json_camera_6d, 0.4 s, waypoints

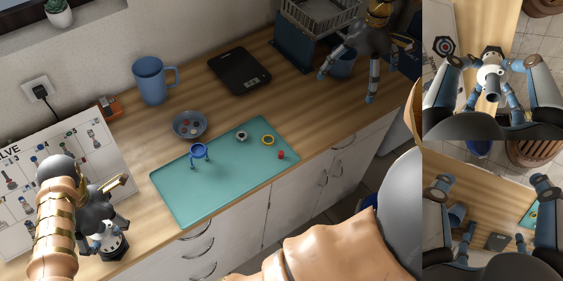R 438 -208 1149, 5 58 81, -99 12 -3, 195, tips 0 -110 179, 109 0 179, 0 109 179, -109 0 179. L -285 231 989, 6 58 81, 99 7 -12, 60, tips 0 40 178, 41 -1 178, 0 -39 178, -38 -1 178. Camera 1050, -5 -58 -81
{"right": {"position": [0.438, -0.208, 1.149], "rotation": [0.109, 0.804, -0.585, -0.993, 0.116, -0.026], "gripper": 0.195, "thumb": [0.000, -0.110, 0.179], "index": [0.109, 0.000, 0.179], "middle": [0.000, 0.109, 0.179], "ring": [-0.109, 0.000, 0.179]}, "left": {"position": [-0.285, 0.231, 0.989], "rotation": [0.126, -0.814, 0.567, 0.990, 0.070, -0.119], "gripper": 0.060, "thumb": [0.000, 0.040, 0.178], "index": [0.041, -0.001, 0.178], "middle": [0.000, -0.039, 0.178], "ring": [-0.038, -0.001, 0.178]}}

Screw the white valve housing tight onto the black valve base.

{"right": {"position": [0.439, -0.209, 1.149], "rotation": [0.109, 0.804, -0.585, -0.993, 0.115, -0.027], "gripper": 0.195, "thumb": [0.000, -0.110, 0.179], "index": [0.109, 0.000, 0.179], "middle": [0.000, 0.109, 0.179], "ring": [-0.109, 0.000, 0.179]}, "left": {"position": [-0.284, 0.236, 0.996], "rotation": [0.126, -0.814, 0.567, 0.991, 0.072, -0.116], "gripper": 0.045, "thumb": [0.000, 0.010, 0.164], "index": [-0.001, 0.001, 0.155], "middle": [0.000, 0.002, 0.155], "ring": [0.002, -0.002, 0.156]}}
